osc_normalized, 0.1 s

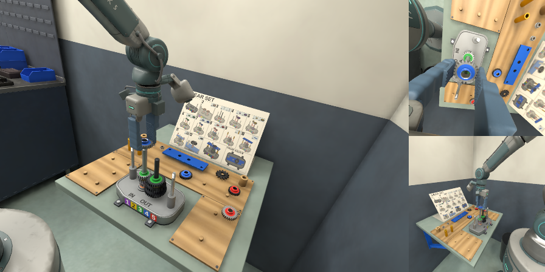R 395 -225 205, 7 -3 -100, 90 -42 8, 44. Base. Camera -104 -390 503, 89 0 -45, 8 -98 16

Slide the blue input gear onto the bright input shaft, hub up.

[0.000, 0.000, -0.034, 0.000, 0.000, 0.000, 0.26, 0.000, 0.000, 0.000]
